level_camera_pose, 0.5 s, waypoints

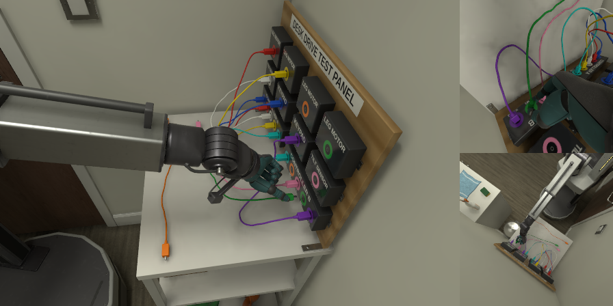R 138 533 377, 80 51 -30, -5 56 83, 0, tips 15 34 122, 17 60 122, 7 32 70, -8 28 64, -17 31 56. Base. Camera 644, 2 72 69, 100 -2 0
R534633344580551470495556583000t500500500i500500500m500500500r500500500l500500500 B500500500

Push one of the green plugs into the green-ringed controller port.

R540639345581553473491556582001t503515495i502486496r500500499l501500500
